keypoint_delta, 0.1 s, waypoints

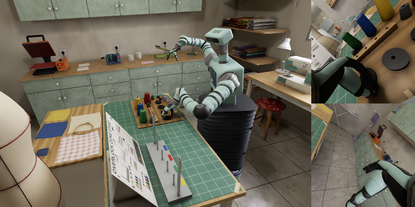R 140 466 1712, 0 100 0, -89 0 45, 81, tips 13 -10 103, 18 89 104, 3 90 105. L 59 727 1108, 0 100 -1, 91 0 41, 50, tips 13 -8 104, 20 -71 106, 5 -70 105. Base. Camera 1607, -2 48 88, 100 4 0

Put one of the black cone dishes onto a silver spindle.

R500500501500500500499501498 L501487493485501496512501507t500490499i500506500m500507499 B501501500
